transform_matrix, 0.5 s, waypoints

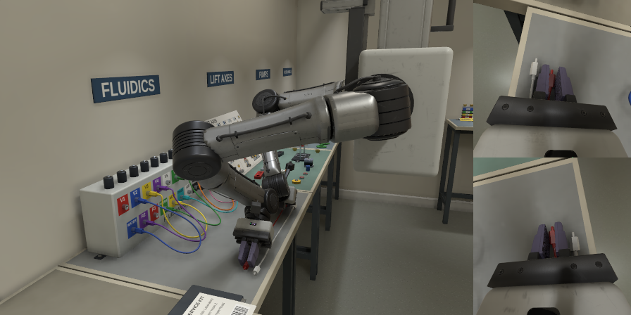R 324 -197 22, 0 -82 -57, -100 0 0, 13. L 323 228 22, -1 82 -57, 100 2 0, 14. Base. Camera 52 976 494, 35 -90 -25, -93 -36 -2
right matrix: 0.000 -1.000 0.001 0.324 -0.572 -0.001 -0.820 -0.197 0.820 0.000 -0.572 0.022; gripper: 0.013
left matrix: -0.010 1.000 -0.014 0.323 0.573 0.017 0.820 0.228 0.820 0.000 -0.573 0.022; gripper: 0.014
base: 0.000 0.000 0.000

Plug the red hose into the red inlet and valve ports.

right matrix: 0.061 -0.995 0.081 0.333 -0.581 -0.101 -0.807 -0.193 0.811 0.002 -0.584 0.062; gripper: 0.000
left matrix: 0.052 0.996 0.068 0.332 0.591 -0.086 0.802 0.231 0.805 -0.002 -0.593 0.062; gripper: 0.000
base: 0.000 -0.001 0.000
